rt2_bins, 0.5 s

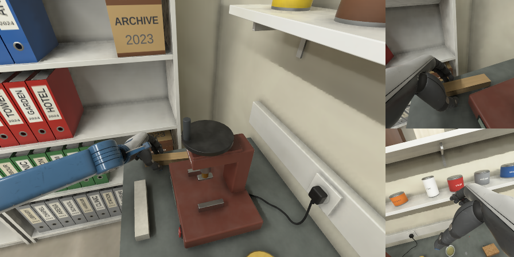R 633 87 579, 47 64 -60, 87 -43 23, 136, tips 21 -15 175, 30 148 177, 6 149 178, -18 150 173, -40 147 146. L 545 935 30, 50 11 -86, -3 -99 -14, 58, tips 19 -23 177, 33 -102 178, 9 -102 177, -13 -57 86, -31 -57 77. Camera 544 344 612, 19 78 -60, 97 -24 0

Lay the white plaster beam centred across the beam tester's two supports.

0 128 128 128 128 128 128 0 128 128 128 128 128 128 128 128 128 128 128 128 128 128 128 114 114 163 127 129 86 157 131 121 128 128 127 129 128 128 129 128 129 130 129 128 128
